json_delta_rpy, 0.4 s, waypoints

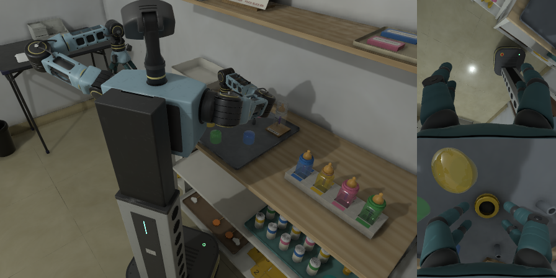R 533 -95 57, -1 0 -100, 100 2 -1, 56, tips 18 -36 131, 19 37 131, -19 36 131, -19 -36 131. L 330 343 289, 0 0 -100, 0 -100 0, 112, tips 19 66 131, 19 -66 131, -19 -66 131, -19 66 131. Base. Camera -681 -446 893, 73 27 -62, 34 -94 0

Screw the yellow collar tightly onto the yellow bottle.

{"right": {"position": {"x": 0.5, "y": -0.3, "z": -36.5}, "rotation": {"roll": 0.2, "pitch": -0.2, "yaw": 2.7}, "index": {"index_x": 0.0, "index_y": 0.9, "index_z": 0.0}}, "left": {"position": {"x": 0.0, "y": -0.3, "z": 0.1}}}
